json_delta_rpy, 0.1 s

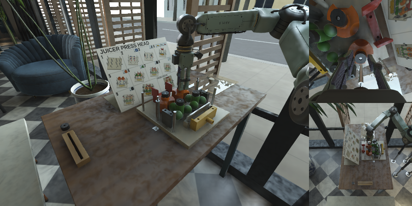R 672 -33 114, -1 0 -100, 89 -45 0, 39. Base. Camera 272 478 422, 64 -55 -54, -66 -75 -1

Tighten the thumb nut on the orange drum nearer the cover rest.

{"arm": {"position": {"x": -0.1, "y": -0.4, "z": 0.2}, "rotation": {"roll": 0.0, "pitch": 0.0, "yaw": 11.3}}}
